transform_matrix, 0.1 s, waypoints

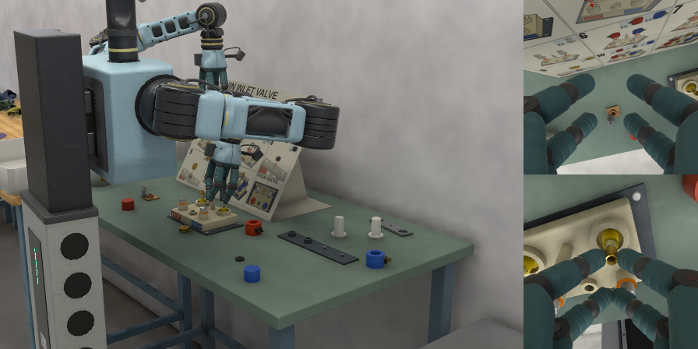R 274 23 847, -24 2 -97, -17 -99 2, 6, tips 19 -11 131, 19 12 131, -19 8 131, -19 -5 131. L 402 284 1033, 0 0 -100, -17 -99 0, 24, tips 19 20 131, 19 -20 131, -19 -19 131, -19 19 131. Base. Camera -462 -1439 1354, 49 83 -27, 86 -51 -1
right matrix: 0.956 -0.166 -0.244 0.274 -0.166 -0.986 0.020 0.023 -0.244 0.021 -0.970 0.847; gripper: 0.006; thumb: 0.019 -0.011 0.131; index: 0.019 0.012 0.131; middle: -0.019 0.008 0.131; ring: -0.019 -0.005 0.131
left matrix: 0.985 -0.171 0.002 0.402 -0.171 -0.985 -0.002 0.284 0.002 0.002 -1.000 1.033; gripper: 0.024; thumb: 0.019 0.020 0.131; index: 0.019 -0.020 0.131; middle: -0.019 -0.019 0.131; ring: -0.019 0.019 0.131
base: 0.000 0.000 0.000

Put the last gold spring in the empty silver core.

right matrix: 0.956 -0.166 -0.244 0.275 -0.166 -0.986 0.020 0.022 -0.244 0.021 -0.970 0.848; gripper: 0.012; thumb: 0.019 -0.015 0.131; index: 0.019 0.016 0.131; middle: -0.019 0.012 0.131; ring: -0.019 -0.009 0.131
left matrix: 0.985 -0.170 -0.004 0.402 -0.170 -0.985 0.004 0.284 -0.005 -0.004 -1.000 1.033; thumb: 0.019 0.020 0.132; middle: -0.019 -0.019 0.130; ring: -0.019 0.019 0.130
